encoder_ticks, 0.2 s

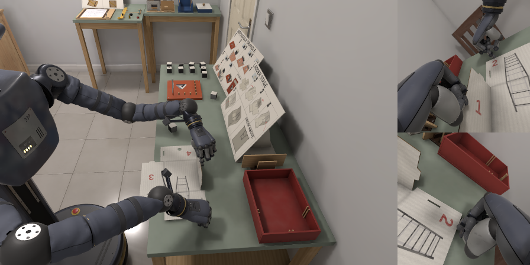R joints 90 23 -111 76 -119 36 -121, 679 -52 837, 5 12 -99, 95 29 9, 0, tips 21 44 81, 18 46 124, 6 43 74, -10 40 66, -22 39 60. L joints 45 24 -21 79 72 -68 -40, 661 139 904, 22 -30 -93, -52 77 -37, 0, tips 21 -44 80, 17 -47 124, 6 -44 74, -10 -40 66, -22 -39 60. Torso joints 633. Base. Camera 721 -507 1627, -9 75 -66, 99 15 3
3068,2310,790,2915,699,2461,667,0,21,44,81,18,46,124,6,43,74,-10,40,66,-22,39,60,2555,2321,1813,2946,2863,1276,1595,0,21,-44,80,17,-47,124,6,-44,74,-10,-40,66,-22,-39,60,633,0,0,2048

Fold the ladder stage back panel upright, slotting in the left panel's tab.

3091,2305,800,2923,728,2481,654,0,21,45,81,17,49,125,6,43,75,-10,40,66,-23,39,61,2546,2317,1814,2931,2867,1285,1579,0,21,-41,82,17,-48,124,6,-43,74,-10,-40,66,-23,-39,61,633,0,0,2048
